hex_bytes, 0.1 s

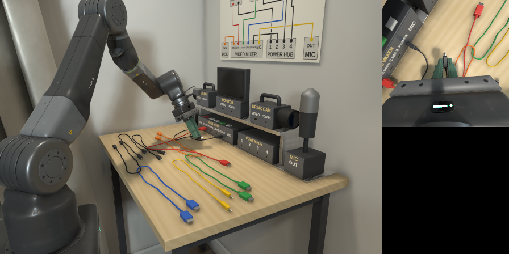R 12 316 1025, 41 89 -19, -41 0 -91, 11. Base. Camera 375, -1 27 96, 100 3 0

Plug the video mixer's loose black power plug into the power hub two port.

90688E88C8B77FA685FFF800800800
